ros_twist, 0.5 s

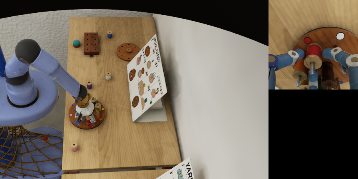R 394 -101 64, 13 11 -98, -62 78 1, 38, tips 0 -27 146, 24 13 146, -24 13 146. Base. Camera 460 -1072 1512, 10 62 -78, 99 -7 7

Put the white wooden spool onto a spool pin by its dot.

twist: {linear: {x: 0.004, y: 0.004, z: 0.062}, angular: {x: -0.01, y: 0.01, z: -0.01}}
gripper: {position: 0.039}
thumb: {thumb_x: 0.000, thumb_y: 0.000, thumb_z: 0.000}
index: {index_x: 0.000, index_y: 0.000, index_z: 0.000}
middle: {middle_x: 0.000, middle_y: 0.000, middle_z: 0.000}
cmd_vel: {linear: {x: 0.000, y: 0.000}, angular: {z: 0.000}}
